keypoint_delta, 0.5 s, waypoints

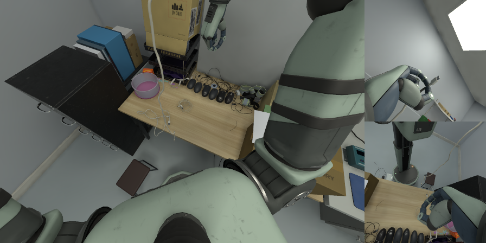R 127 248 427, 50 86 14, -71 49 -50, 0, tips 14 34 90, 16 43 92, 5 37 58, -9 34 52. L -48 -285 254, 91 -34 -23, -16 20 -97, 0, tips 15 -31 91, 18 -43 92, 5 -37 53, -8 -37 47. Camera 1533, 0 88 48, 100 0 0

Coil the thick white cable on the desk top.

R501502499501498503495502498t501501499i500499499m500500499r500500500 L500497500501500502501500502t501492496i499508496m500500500r500500500
